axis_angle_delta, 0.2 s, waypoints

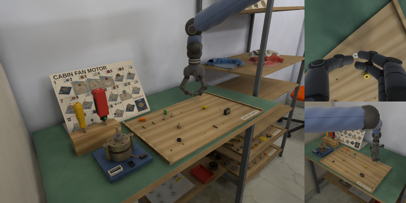R 886 -459 55, 0 0 -100, -66 -75 0, 5, tips 0 -15 158, 15 15 160, -15 9 159. Base. Camera 193 266 445, 78 -50 -39, -56 -82 -7

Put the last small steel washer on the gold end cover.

position: -1.9 5.6 0.9; rotation: 0.05 0.15 -0.99 3.5; gripper: 0.0; thumb: 0.0 0.2 -0.1; index: 0.0 -0.3 -0.2; middle: 0.0 0.0 0.0
base: 0.0 0.0 0.0
